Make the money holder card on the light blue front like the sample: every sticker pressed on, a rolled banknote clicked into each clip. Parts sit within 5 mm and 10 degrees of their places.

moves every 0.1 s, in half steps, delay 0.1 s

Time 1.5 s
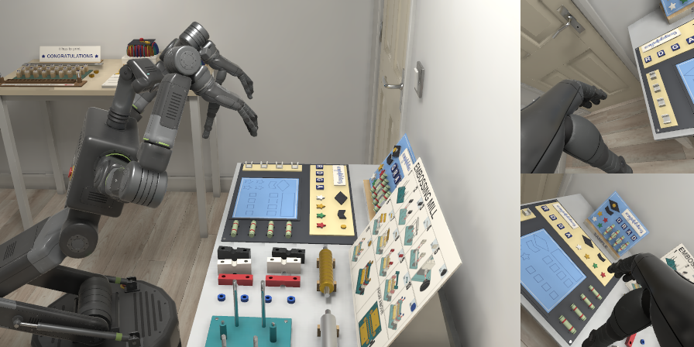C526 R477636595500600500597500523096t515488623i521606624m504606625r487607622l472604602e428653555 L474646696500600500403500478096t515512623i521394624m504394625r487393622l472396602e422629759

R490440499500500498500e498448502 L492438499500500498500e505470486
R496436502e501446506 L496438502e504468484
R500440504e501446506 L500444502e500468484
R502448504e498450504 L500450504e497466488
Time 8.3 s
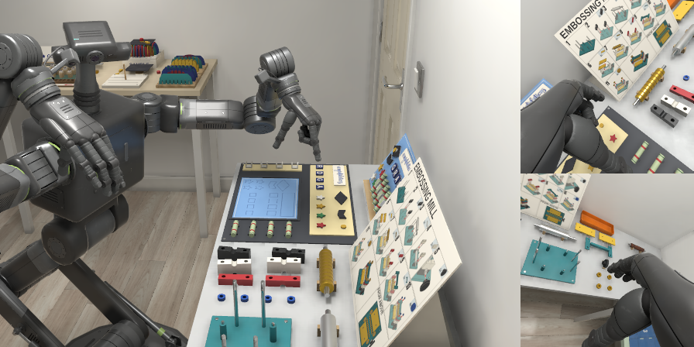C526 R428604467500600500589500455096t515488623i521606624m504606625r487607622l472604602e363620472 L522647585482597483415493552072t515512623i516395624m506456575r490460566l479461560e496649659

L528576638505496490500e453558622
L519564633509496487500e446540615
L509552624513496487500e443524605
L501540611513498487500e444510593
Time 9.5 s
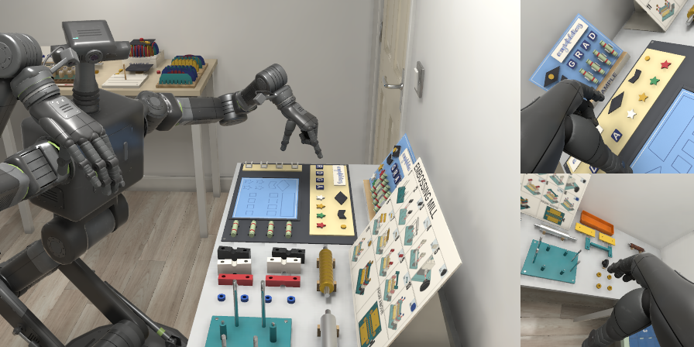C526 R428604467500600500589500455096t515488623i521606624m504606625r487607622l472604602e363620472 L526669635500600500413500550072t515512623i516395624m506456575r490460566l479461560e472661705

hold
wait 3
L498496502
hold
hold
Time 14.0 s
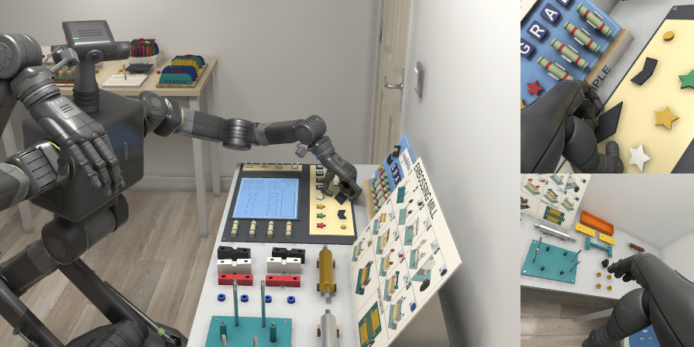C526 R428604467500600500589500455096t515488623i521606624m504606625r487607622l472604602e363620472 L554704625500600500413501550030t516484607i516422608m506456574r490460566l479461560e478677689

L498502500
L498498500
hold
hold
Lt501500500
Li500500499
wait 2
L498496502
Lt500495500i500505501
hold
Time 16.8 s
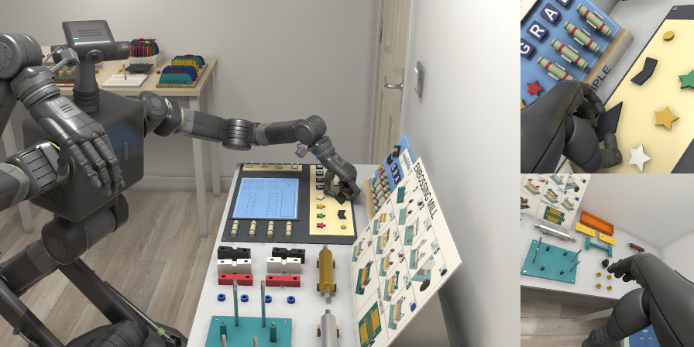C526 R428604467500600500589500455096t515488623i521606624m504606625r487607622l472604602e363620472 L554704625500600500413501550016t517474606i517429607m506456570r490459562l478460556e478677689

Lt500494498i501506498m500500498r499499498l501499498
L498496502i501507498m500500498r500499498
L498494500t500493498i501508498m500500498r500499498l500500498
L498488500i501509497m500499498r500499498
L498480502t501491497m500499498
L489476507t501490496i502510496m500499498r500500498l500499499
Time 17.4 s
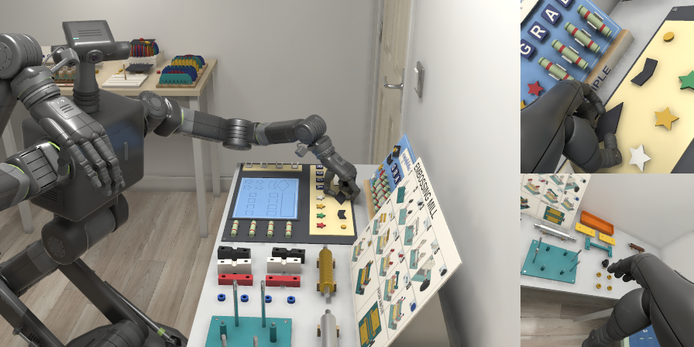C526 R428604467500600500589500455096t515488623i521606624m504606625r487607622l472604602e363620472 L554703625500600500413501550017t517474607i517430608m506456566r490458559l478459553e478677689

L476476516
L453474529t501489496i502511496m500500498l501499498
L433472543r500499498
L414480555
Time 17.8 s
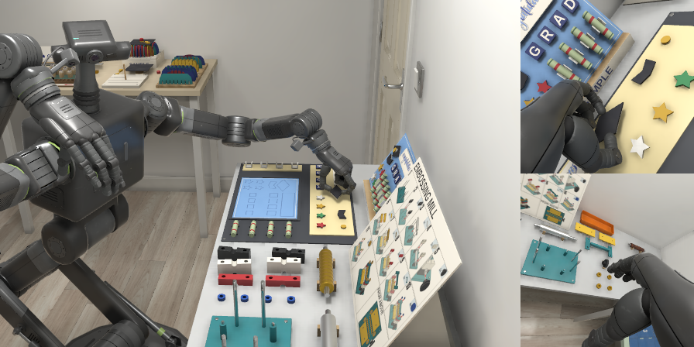C526 R428604467500600500589500455096t515488623i521606624m504606625r487607622l472604602e363620472 L550699627501600500413501550017t517474607i517430608m506455565r490458557l478458552e476675693

L405490561
L410500557
L416504552
L425508545e440350574
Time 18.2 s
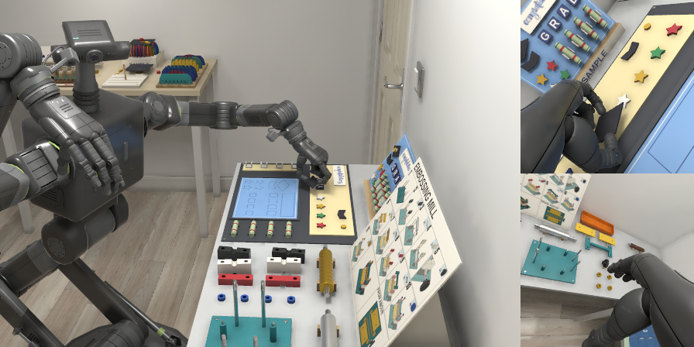C526 R428604468500600500589500455096t515488623i521606624m504606625r487607622l472604602e363620472 L531697640501600500413501549017t517474607i517430608m506455563r490457556l479458551e461661716

L434510535e455306548
L443512530e466314517
L449514531
L457512528
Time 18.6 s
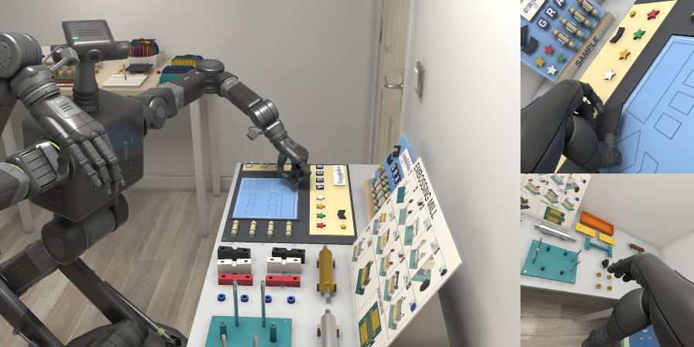C526 R428604467500600500589500455096t515488623i521606624m504606625r487607622l472604602e363620472 L518700647501600500413501550017t517474607i517430608m506455563r490457556l479458551e453628721

L468510523
L481506512
L493500505
hold
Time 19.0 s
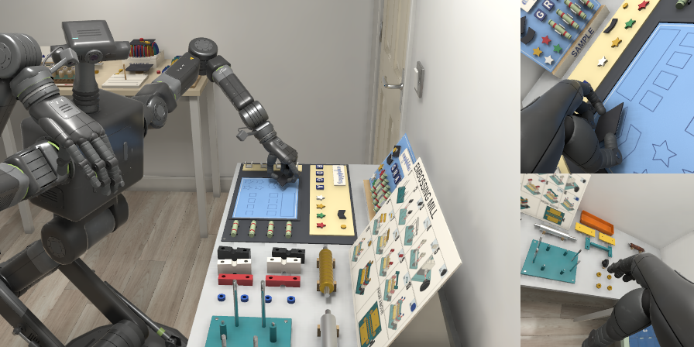C526 R428604467500600500589500455096t515488623i521606624m504606625r487607622l472604602e363620472 L513701650501600499413501549017t517474607i517430608m506455563r490457556l479458551e450621721

hold
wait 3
L500500500
hold
hold
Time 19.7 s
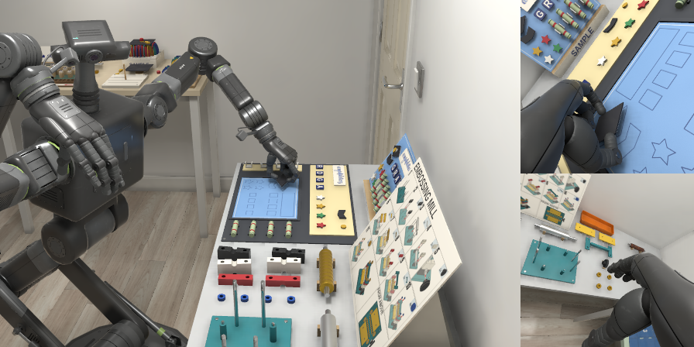C526 R428604467500600500589500455096t515488623i521606624m504606625r487607622l472604602e363620472 L513701650501600499413501550017t517474607i517430608m506455563r490457556l479458551e450620721

hold
L502504500502500500500
L502510500
L502512500
L500510500
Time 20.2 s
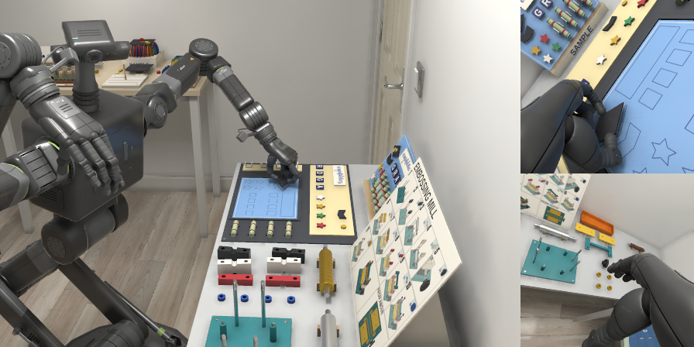C526 R428604467500600500589500455096t515488623i521606624m504606625r487607622l472604602e363620472 L513702650500600500413500550017t517474607i517430608m506455563r490457556l479458551e451622721

L500508502
L500506500
L500504500
Lt501491497i501508497m500500499
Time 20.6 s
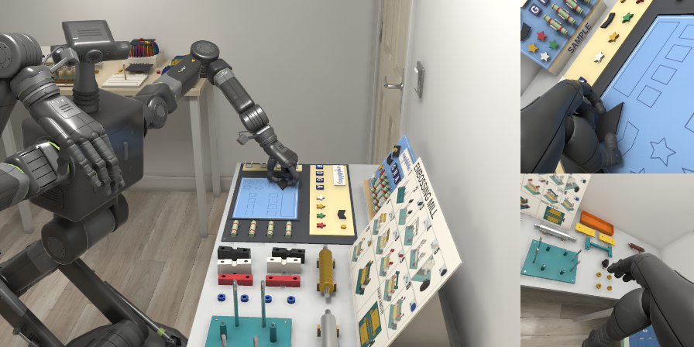C526 R428604467500600500589500455096t515488623i521606624m504606625r487607622l472604602e363620472 L513704651500600500413500550017t517474607i517430608m506455563r490457556l479458551e451623721

Lt500497499i500503499m500500499
Lt500501500i500499500m500500501
Lt500502500m500500501
Lt500503500i500498500
Lt500503501i500497500
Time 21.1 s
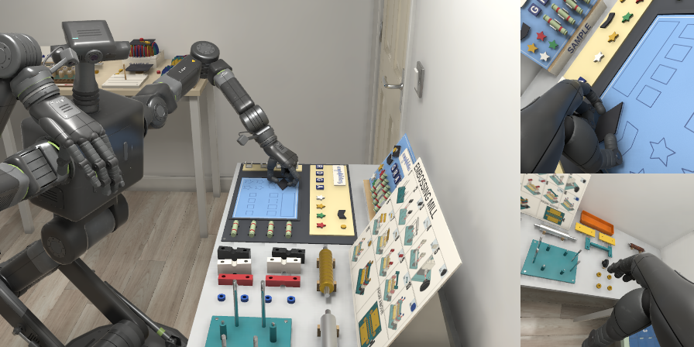C526 R428604467500600500589500455096t515488623i521606624m504606625r487607622l472604602e363620472 L514705650501600500413500550018t517475606i517429608m506455564r490457556l479458551e451624721

Lt499504500i499495500
Li499497500m500501502r500501502l500501501
Lt500503500m500501506r500500504l501503503
Lt500502500m500500506r500501504l500502505
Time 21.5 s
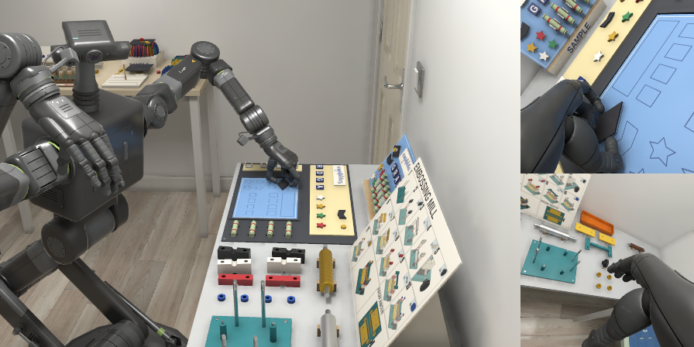C526 R428604467500600500589500455096t515488623i521606624m504606625r487607622l472604602e363620472 L513705650500600500413500550024t516479607i516424608m506456565r490458557l479459552e451624721

Lm500500506r500503504
L500490500m500500505r500503504l500500503
L502482500r500502504
L511482495r500500502l500500502
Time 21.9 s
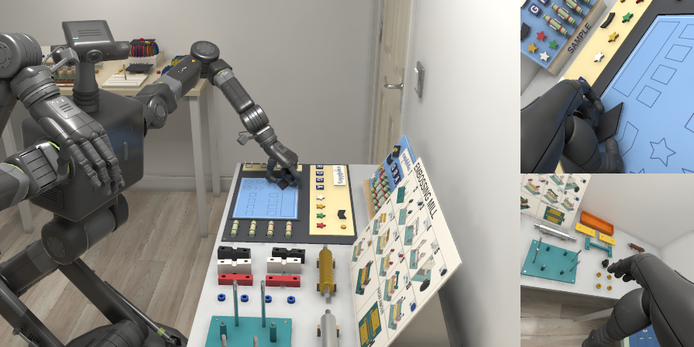C526 R428604468500600500589500455096t515488623i521606624m504606625r487607622l472604602e363620472 L514704650500600500413500549025t516481607i516424608m506456573r490461563l478461556e451624721

L521488488m500500501r500500502l500500502
L530496481
L532502481r500500502l500500502
L521506488r500499501
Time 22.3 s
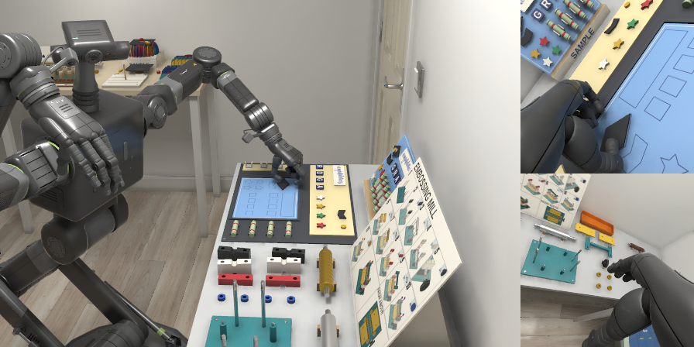C526 R428604467500600500589500455096t515488623i521606624m504606625r487607622l472604602e363620472 L518702648500600500413500550025t516481607i516424608m506456574r490461565l478461559e453628721

L508510497
L500510500l501500500
L498512500
hold
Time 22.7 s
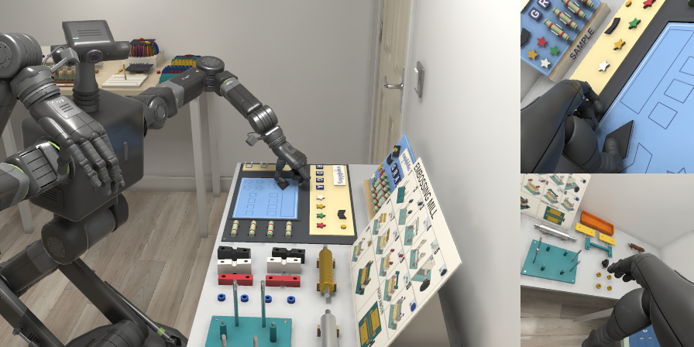C526 R428604467500600500589500455096t515488623i521606624m504606625r487607622l472604602e363620472 L520704647501600500413500550025t516481606i516424608m506456574r490460566l479461560e455636722

hold
hold
L500500500t501501501
L500494500
L500486500t501502501
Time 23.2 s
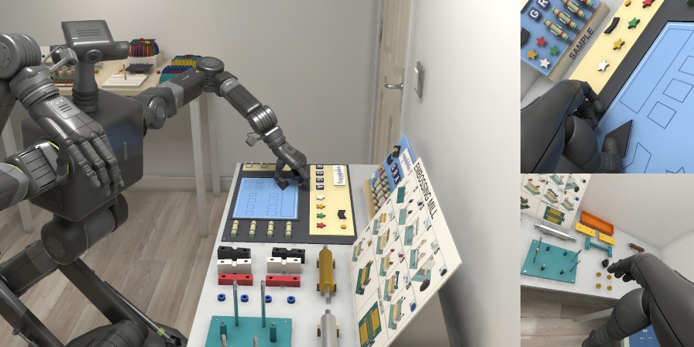C526 R428604467500600500589500455096t515488623i521606624m504606625r487607622l472604602e363620472 L520704647500600501413500550025t516480606i516424608m506456574r490460566l479461559e455636722

L500480500t500505501i500497500
L503476494500504500500t499505502i499496501
L509476489500512500500
L519476476500526500500t499501501
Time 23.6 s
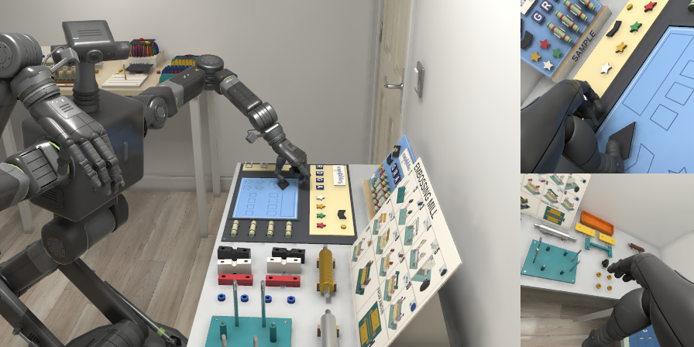C526 R428604467500600500589500455096t515488623i521606624m504606625r487607622l472604602e363620472 L520700646500600501414500551031t516485608i516421608m506456574r490460566l479461559e455636722

L526476466500536500500
L533484455500542502500
L540490444500544500500
L547498432500544500500
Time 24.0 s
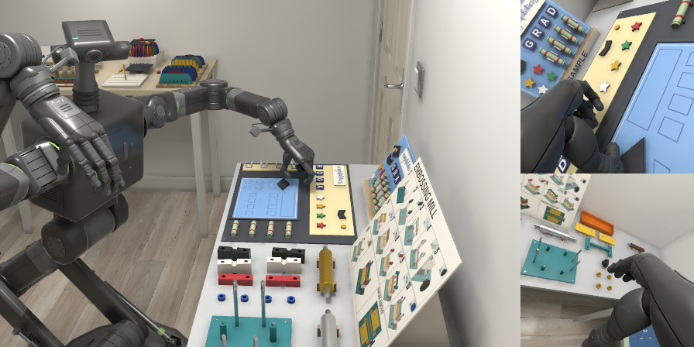C526 R428604468500600500589500455096t515488623i521606624m504606625r487607622l472604602e363620472 L525697641500600500426500567032t515486608i516421609m506456574r490460566l479461559e459657718

L552498425500544498500
L554498421500542498500
L556496421500542498500
L554498423500542500500
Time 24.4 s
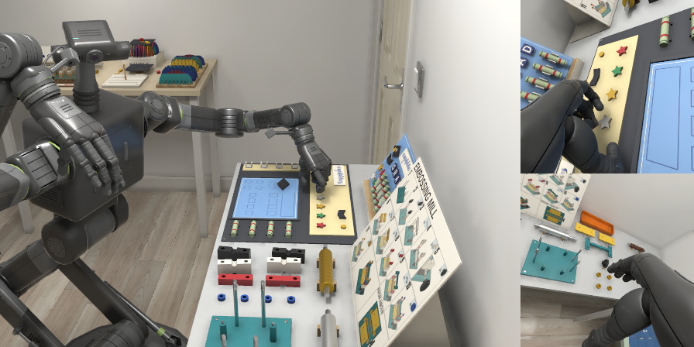C526 R428604467500600500589500455096t515488623i521606624m504606625r487607622l472604602e363620472 L536697624500600500452500588032t515486608i516421609m506456574r490460566l479461559e476674695

L554498425500544500500
L550502429500544498500
L545504436498542498500
L535508449498542498500
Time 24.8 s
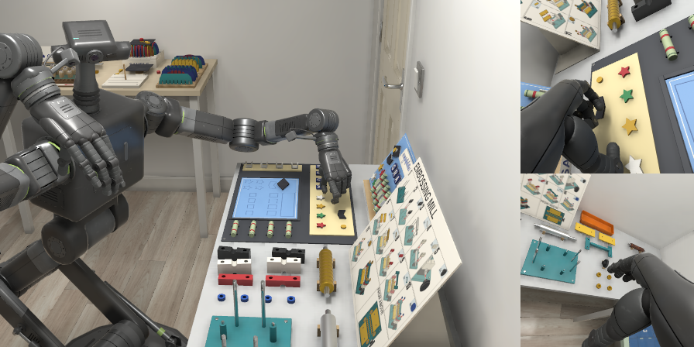C526 R428604467500600500589500455096t515488623i521606624m504606625r487607622l472604602e363620472 L546697611499600501477499597032t515486608i516421609m506456574r490460566l479461559e485674678

L530510459500540498500
L521510472500532498500
L514508481500522498500
hold
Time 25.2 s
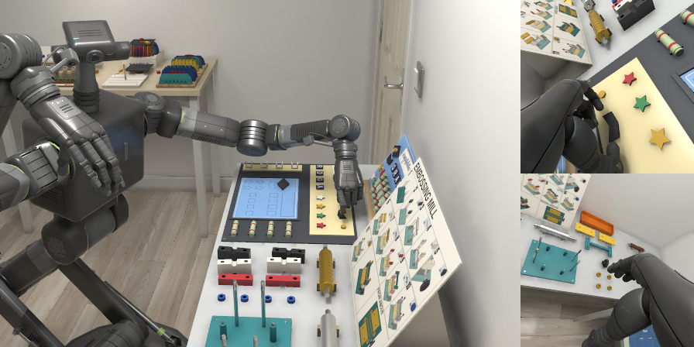C526 R428604467500600500589500455096t515488623i521606624m504606625r487607622l472604602e363620472 L552699602500600500503500600032t515486608i516421609m506456574r490460566l479461559e491669662

hold
L500498504500500500500
hold
hold
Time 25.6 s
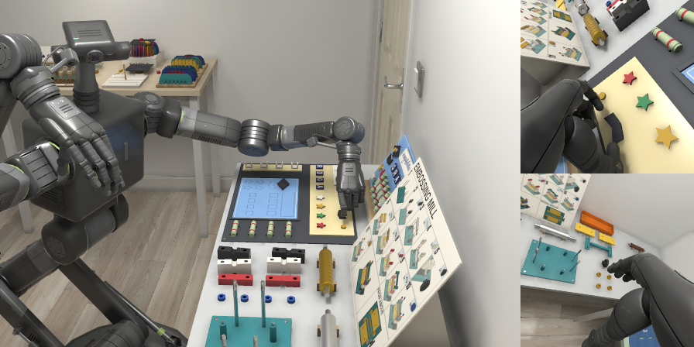C526 R428604467500600500589500455096t515488623i521606624m504606625r487607622l472604602e363620472 L553700601500600500508500600032t515486608i516421609m506456574r490460566l479461559e492668659

hold
hold
L498496502
hold
L498496504
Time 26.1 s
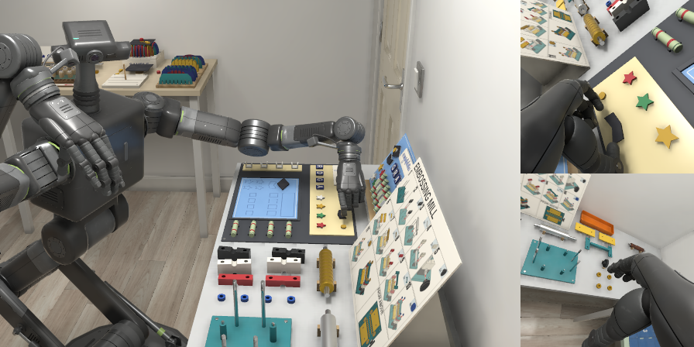C526 R428604467500600500589500455096t515488623i521606624m504606625r487607622l472604602e363620472 L553700601500600500508500600032t515486608i516421609m506456574r490460566l479461559e492668659

hold
hold
hold
L498506500
L498514500
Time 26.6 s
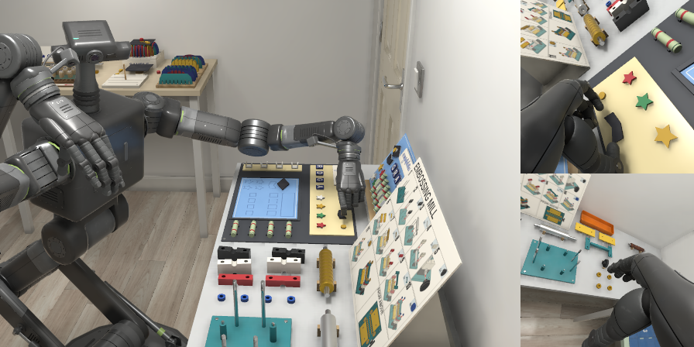C526 R428604467500600500589500455096t515488623i521606624m504606625r487607622l472604602e363620472 L553700601500600500508500600032t515486608i516421609m506456574r490460566l479461559e492668660

L498518500
L498516502
L498510502
L500506502t501498498i501502499
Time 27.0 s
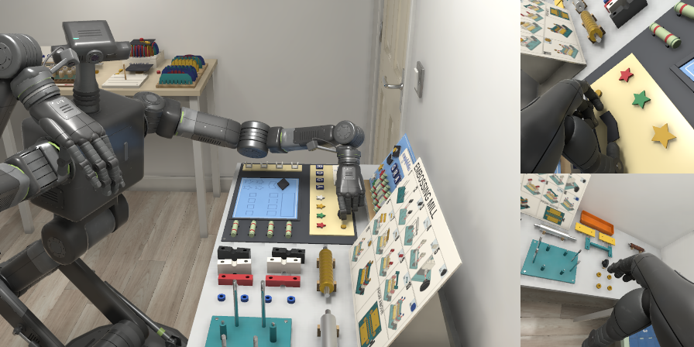C526 R428604467500600500589500455096t515488623i521606624m504606625r487607622l472604602e363620472 L553703601500600500508500600032t515486608i516421609m506456574r490460566l479461559e492670660

L500504502t500497500i500503500
Lt500498499i500502499
L498502502t500498500i500502499
Lt500496499i500504498m500500497r500500497l500500498
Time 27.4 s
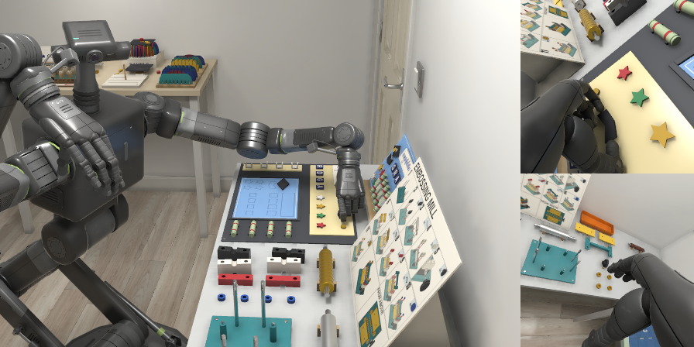C526 R428604467500600500589500455096t515488623i521606624m504606625r487607622l472604602e363620472 L553704601500600500508500600028t516483608i516423608m506456574r490460566l479461559e491670660

Lt501498499i501505500m500500501r499500500l500501500
Lt501495499m500500501r500500501l500500501
Lt500499499i500501500l500500501
Lt500494498i500505498m500500498r500500498l500499498
Lt500491497i501509496m500500497
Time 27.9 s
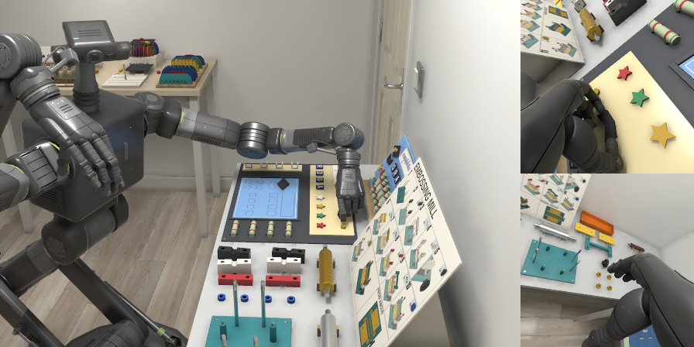C526 R428604467500600500589500455096t515488623i521606624m504606625r487607622l472604602e363620472 L553704601500600500508500600024t516480606i516426607m506456574r490460566l479461559e491670660

Lt501491498m500500497r500500497l501500497
Lt501490498i502510497m500500497r500500497l501499498
Lt501489498i502511497m500500497r500500497l501499498
Lm500500497r500500497l500500498
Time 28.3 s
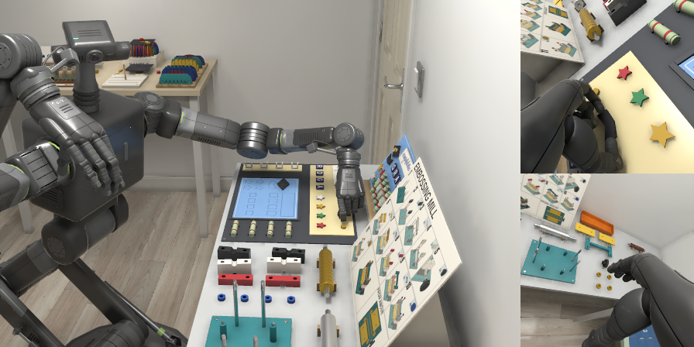C526 R428604467500600500589500455096t515488623i521606624m504606625r487607622l472604602e363620472 L553704601500600500508500600024t516480606i517426607m506456570r490460562l479460556e491670660

Lt501489497i501511496m500500497r500500497l500500498
hold
Lm500500497r500499497l500499498
L500496502
L500494502m500500497l500499498
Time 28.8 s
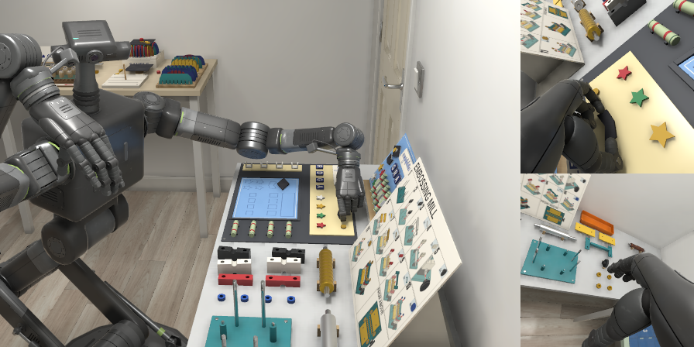C526 R428604467500600500589500455096t515488623i521606624m504606625r487607622l472604602e363620472 L553704601500600500508500600024t516480607i516426607m506456566r490460558l479459553e491670660

L500486502
L498480504m500499498r499499499l500499498
L491476509
L480476520
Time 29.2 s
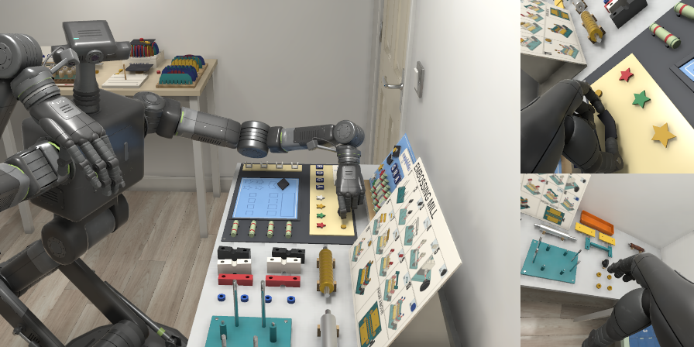C526 R428604467500600500589500455096t515488623i521606624m504606625r487607622l472604602e363620472 L552701602500600500508500600024t516480607i516426607m506455563r490458557l478458551e492669660

L464476537r500498499
L448474555
L434480572
L425490581e455516606
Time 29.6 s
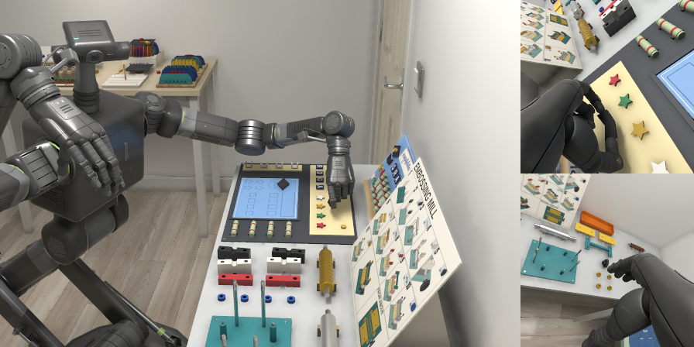C526 R428604467500600500589500455096t515488623i521606624m504606625r487607622l472604602e363620472 L544697611501600500508500600024t516480607i516426607m506455563r490457556l478458550e487673674

L421498586
L419498586
L419498588
L419500586
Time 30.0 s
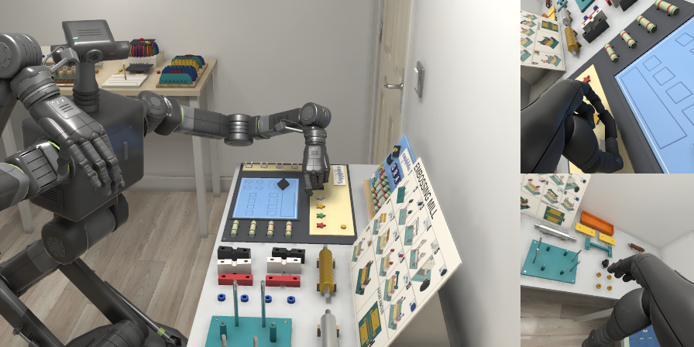C526 R428604467500600500589500455096t515488623i521606624m504606625r487607622l472604602e363619472 L530697626501600500508500600024t516480607i516426607m506455563r490457556l478458550e479674690

L419504586
L421510584e416422610
L432512571e426382597
L444514557e444338573
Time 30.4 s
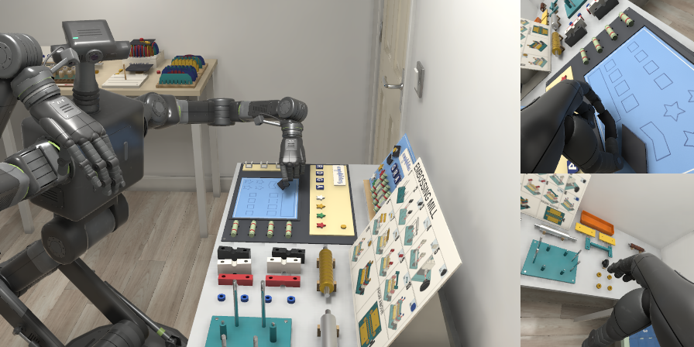C526 R428604468500600500589500455096t515488623i521606624m504606625r487607622l472604602e363619472 L513698644501600500508500600024t516480607i516426607m506455563r490457556l478458550e460659717

L457514542e464326537
L469514531
L482508522
L491504511
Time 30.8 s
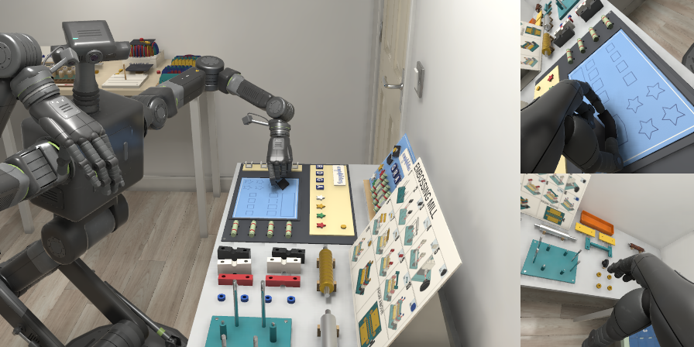C526 R428604467500600500589500455096t515488623i521606624m504606625r487607622l472604602e363620472 L506701650500600500508500600024t516480607i516426607m506455563r490457556l478458550e454632721

L498500504
hold
hold
hold
hold
